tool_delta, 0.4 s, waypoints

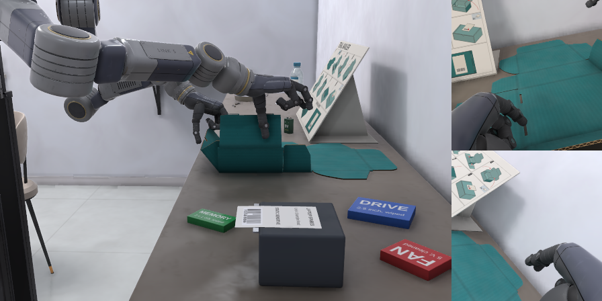R 130 212 1057, 43 88 20, 80 -47 38, 96, tips 14 -13 123, 24 104 125, 6 106 126, -10 40 66, -21 39 60. L -34 304 1278, 15 88 -46, -99 10 -11, 49, tips 15 -3 125, 15 -90 126, 6 -43 74, -10 -40 66, -21 -39 60. Base. Camera 342, 0 26 97, 100 1 0

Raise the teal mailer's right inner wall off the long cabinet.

R532464508533500492500t501501500i500502500m500500500l500500500 L500500500500500500499t500500500i500500500m500500501r500500500l501500500 B500500500
